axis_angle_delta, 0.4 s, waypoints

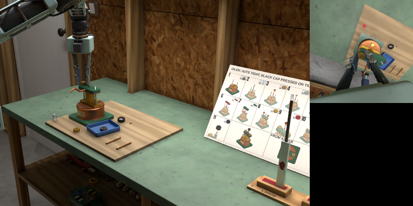R 556 144 177, -1 1 -100, 61 -79 -1, 25. Base. Camera -305 -1130 650, 66 65 -36, 70 -71 0

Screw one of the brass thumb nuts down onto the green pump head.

position: 0.1 -0.1 0.0; rotation: 0.00 0.00 -1.00 22.3; gripper: 0.0
base: 0.0 0.0 0.0
